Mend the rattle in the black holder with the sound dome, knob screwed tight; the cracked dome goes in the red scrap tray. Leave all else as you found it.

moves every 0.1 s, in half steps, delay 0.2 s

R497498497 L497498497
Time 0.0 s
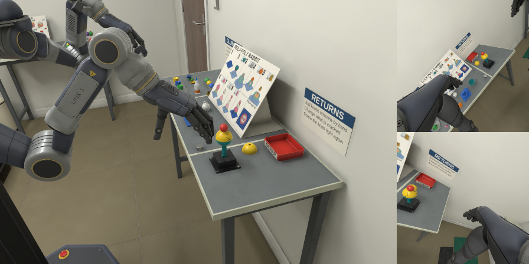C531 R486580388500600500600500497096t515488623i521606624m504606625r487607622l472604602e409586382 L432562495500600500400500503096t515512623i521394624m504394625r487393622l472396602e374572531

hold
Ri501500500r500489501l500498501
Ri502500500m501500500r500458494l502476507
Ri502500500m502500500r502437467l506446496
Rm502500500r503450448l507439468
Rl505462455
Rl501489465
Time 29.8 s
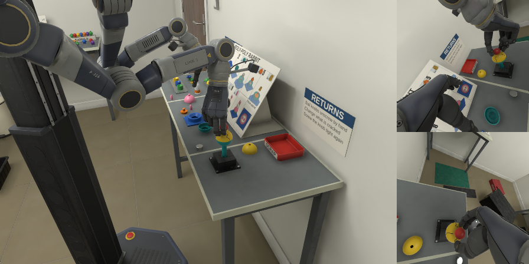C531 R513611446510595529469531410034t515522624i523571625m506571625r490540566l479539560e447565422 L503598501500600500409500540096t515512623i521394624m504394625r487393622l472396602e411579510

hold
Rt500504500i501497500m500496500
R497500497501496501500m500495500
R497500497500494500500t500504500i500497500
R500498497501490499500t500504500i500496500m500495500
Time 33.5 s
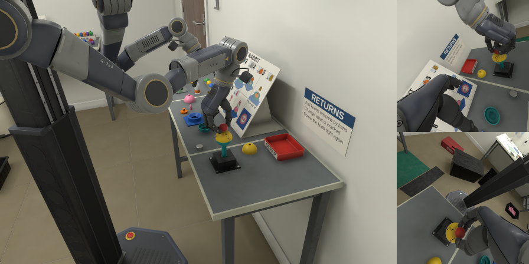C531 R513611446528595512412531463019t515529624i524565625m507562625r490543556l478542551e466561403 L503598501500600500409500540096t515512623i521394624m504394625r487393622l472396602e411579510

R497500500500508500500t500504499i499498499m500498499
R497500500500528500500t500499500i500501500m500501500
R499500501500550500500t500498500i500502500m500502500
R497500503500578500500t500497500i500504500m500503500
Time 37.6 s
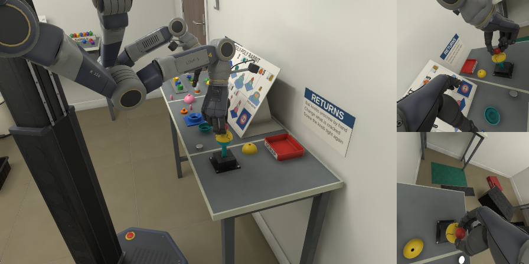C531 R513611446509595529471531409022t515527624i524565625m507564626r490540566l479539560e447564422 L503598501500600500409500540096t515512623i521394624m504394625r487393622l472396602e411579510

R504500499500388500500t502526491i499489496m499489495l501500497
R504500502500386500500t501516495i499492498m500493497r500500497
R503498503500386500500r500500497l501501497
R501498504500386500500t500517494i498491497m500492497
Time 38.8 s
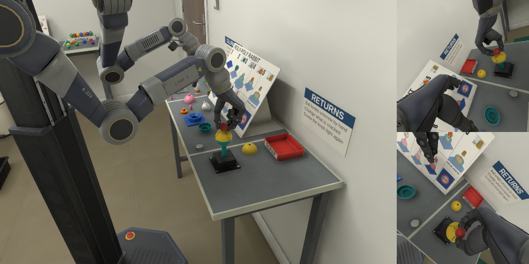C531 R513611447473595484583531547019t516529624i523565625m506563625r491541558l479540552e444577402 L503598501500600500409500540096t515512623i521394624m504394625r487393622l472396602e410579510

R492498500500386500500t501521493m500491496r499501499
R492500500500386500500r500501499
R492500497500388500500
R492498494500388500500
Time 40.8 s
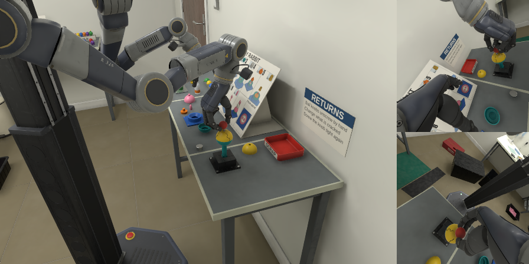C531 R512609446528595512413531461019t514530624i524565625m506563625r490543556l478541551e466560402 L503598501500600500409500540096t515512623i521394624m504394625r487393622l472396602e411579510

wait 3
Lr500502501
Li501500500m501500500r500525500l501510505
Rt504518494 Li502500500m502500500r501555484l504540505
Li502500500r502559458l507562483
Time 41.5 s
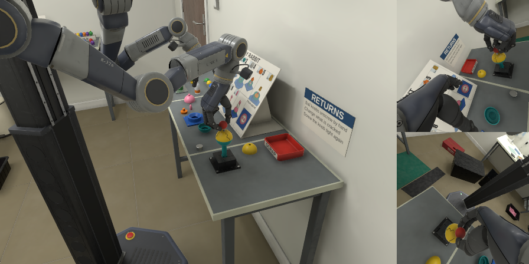C531 R512609446528595512413531462019t514530624i524565625m506563625r490543556l478541551e467560403 L503598501500600500409500540096t515512623i521394624m504394625r487394622l472396602e411579510

Lr502537446l506551456
Lr501512463l503523457
Ll500502474
Lr500499497l500500494
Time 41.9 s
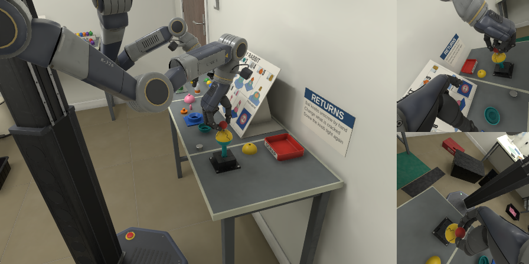C531 R512609446528595512413531462019t516530624i524565625m506563625r490543556l478541551e467560403 L503598501500600500409500540096t515512623i523394624m506394625r489460574l479462575e410579510

R497494497 L497500494t500495501i500508501m500505500r501500498l500499496
R499480496e500498506 L501500477500502500500t500488501i500514501m500512500
R504468486500502500500e504498499 L505500458500504500500t500488501m500512500
R513472461500510500500e516496470 L509504433501506501500t500494500i501504500m500505500
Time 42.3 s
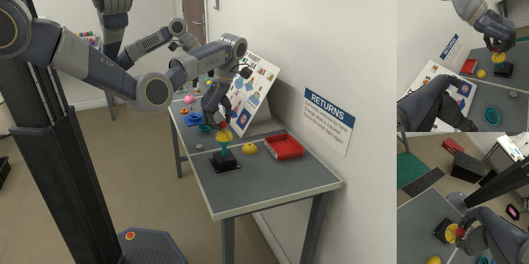C531 R512608446528595512413531461019t516530624i524565625m506563625r490543556l478541551e467560402 L503598501500600500409500540096t515511623i523397625m506395625r490460567l478462562e410579510

R525484432500518500500e524494440 L512506411500508500500t500498500
R533494411500522500500e524496428 L515508397500508500500t500493501i500504500m500503500
R536498400500524500500e518498430 L517510396500508500500t500498500i500501500
R538500399500526500500e513498437 L515510397500510500500t500493500i500502500
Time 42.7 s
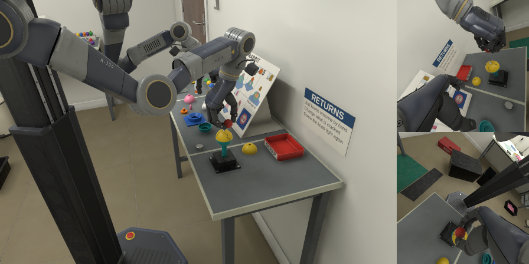C531 R516603439529595510411531468019t516530624i524565625m506563625r490543556l478541551e469560396 L506599487500600500410500544079t515500624i524407625m506405625r491460566l478461559e414581508

R536500403500526500500e515488436 L514510399501510499500t500502500i500499500
R531498415500522500500e517482439 L514510399499510499500t500502500
R525498429500518500500e515480448 L515512403499508499500
R518498449500512500500e510482464 L511520420500506500500
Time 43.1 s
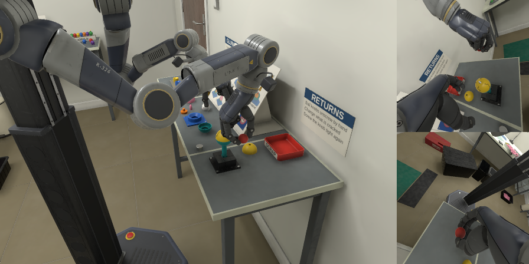C531 R525603415531595504406531487019t516530624i524565625m506563625r490543556l478541551e473559381 L510602462500600500414499551072t515496625i524409625m506408625r491460566l478461559e423585501

R512498468500508500500e508486479 L507530442500506500500
L503542470
R499498499 L498546491
L496542501
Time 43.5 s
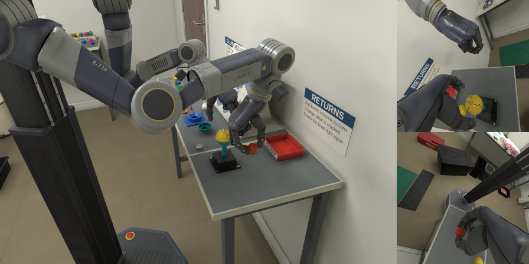C531 R529603405531595502405531495019t516530624i524565625m506563625r490543556l478541551e475555373 L513608446499600500417499555074t515497625i524409625m506408625r491460566l478461559e428588491

L497536503
L497530500
L499524499
L499512499
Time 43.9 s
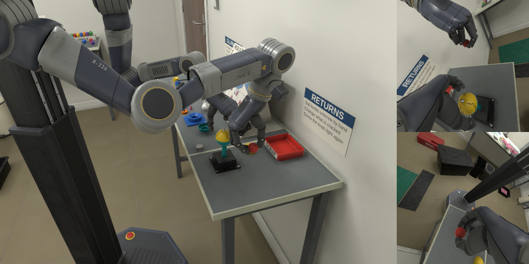C531 R529603405531595501405531495019t516530624i524565625m506563625r490543556l478541551e475555372 L513617447499600500417499556074t515497625i524409625m506408625r491460566l478461559e427587497

hold
hold
hold
hold
Lt500492500i500509500m500509500
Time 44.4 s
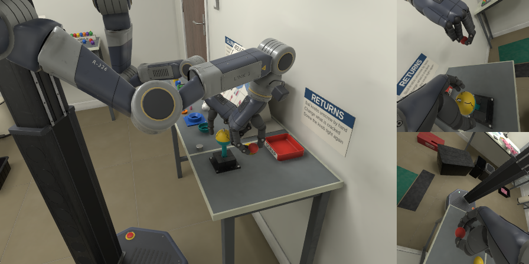C531 R529603405531595502405531495019t516530624i524565625m506563625r490543556l478541551e475555372 L513619446500600500417500555074t515497625i524409625m506408625r491460566l478461559e426586499

Lt500489500i500512500m500512500
Lt500490500i500511500m500512500
Lt500491500i500505500m501505500
Rt502518494i498489496m500493497 Lt500498500i500504500m501504500
Lt500500499i500501500m500502500
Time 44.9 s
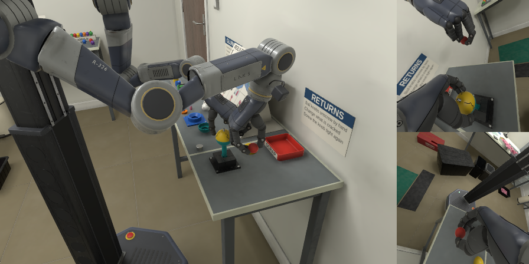C531 R529603405531595502405531495019t516530624i524565625m506563625r490543556l478541551e475555372 L513619446500600500417500555056t515489625i524419626m506418625r491460566l478461559e426586499

Lt500496499i500503499m500504499r500499499l501500499
Lt501490499i499504500m500505499r500500497l501500497
Rt502520493i498488496m499492497 L497488500t501489499i499504499
L497470500t501488499i499506500m500507499r500500497l501500497
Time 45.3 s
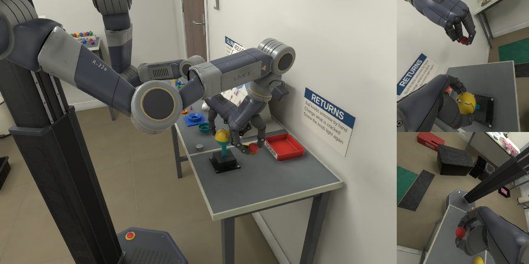C531 R529603405531595502405531495019t515530624i524565625m507563625r490543556l478541551e475555372 L513619446500600500417500555051t515488624i524422626m506421626r491460566l478461559e426586499

L499456499t500488499i500507499r500500497
L499452499l500500498
L506456500r499500497l500500498
L518462505l500500498
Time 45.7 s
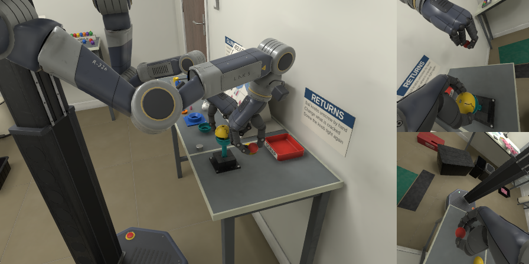C531 R529603405531595501405531495019t515530624i524565625m506563625r490543556l478541551e475555372 L513615446500600500417500555049t516486624i523423625m506422625r491460562l479461556e427587496

L542482514i499505500r500499497l500499498
L570510521500498500500
L589532525e561480364
L598542528501498499500t501489499i499505499r499499499l500499499e580470388
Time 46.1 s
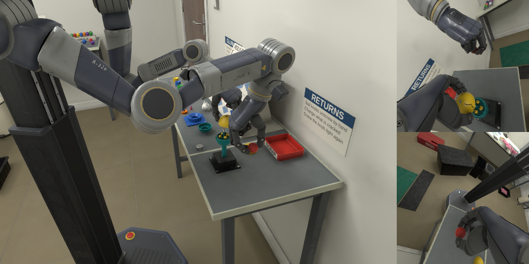C531 R529603405531595501405531495019t515530624i524565625m506563625r490543556l478541551e475555372 L516606447500600500417500555048t515487624i524424625m506423625r490460559l479460553e430589480

L599546529
L598548531t501490499i499504499r499499499l500499499
L595550531500498497500r500499499l500499499
L593552529t501489499r500498499
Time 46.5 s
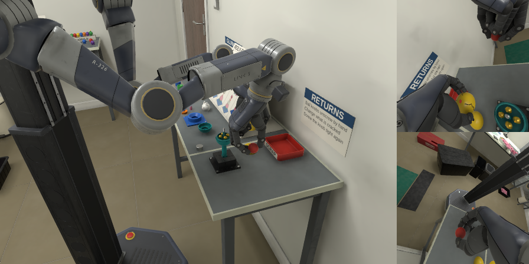C531 R530603405531595502405531495019t515530624i524565625m506563625r490543556l478541551e475555372 L539615453499600500416499554048t515487624i524424626m506423626r490459557l478459552e446583456

L586552527
L574550522503498497500t501488498i500505499
L552546515
L526542508501498499500
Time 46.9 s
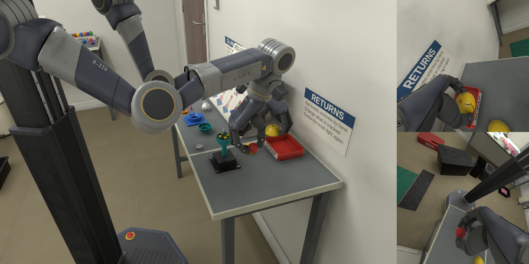C531 R529603405531595502405531495019t515530624i524565625m506563625r490543556l478541551e475555372 L559626459499600499416500554048t516487624i524424625m506423626r490457556l478458551e466576454

L505530503t500488499m499507498
L497514500
hold
hold
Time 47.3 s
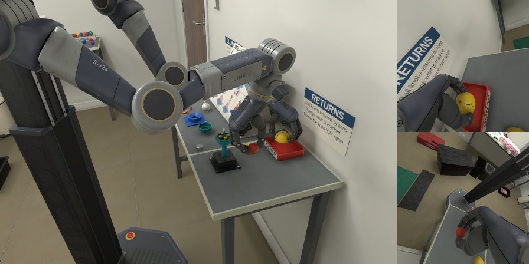C531 R530603405531595502405531495019t515530624i524565625m506563625r490543556l478541551e475555372 L567635462499600500415499553048t516486624i524424625m506423625r490457556l478458551e474573457

L497502500
L496516498e506496497
L496530498
L496532496
